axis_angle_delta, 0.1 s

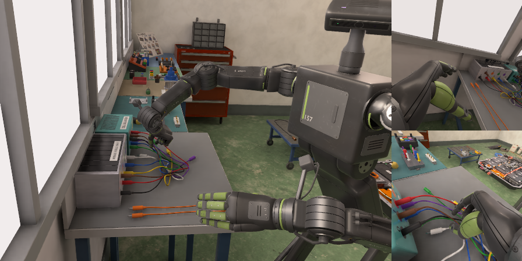R 484 -457 70, 14 -44 -89, -95 -33 2, 11, tips 14 31 124, 21 63 126, 5 50 95, -10 42 60, -21 41 54. L 526 162 191, -2 -85 -53, -96 17 -23, 96, tips 15 12 123, 21 -106 124, 4 -106 125, -13 -107 122, -28 -104 102. Base. Camera 872 685 602, -42 -83 -36, -90 42 6

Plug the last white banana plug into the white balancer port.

right position: 0.9 0.0 0.1; rotation: 0.49 0.21 0.85 8.5; gripper: 1.1; thumb: 0.0 0.0 0.0; index: 0.0 -0.1 0.0; middle: 0.0 0.0 0.3; ring: 0.0 0.0 0.0; little: 0.0 0.0 0.0
left position: 0.0 0.0 0.0; rotation: 0.99 0.11 0.03 0.1
base: 0.0 0.0 0.0
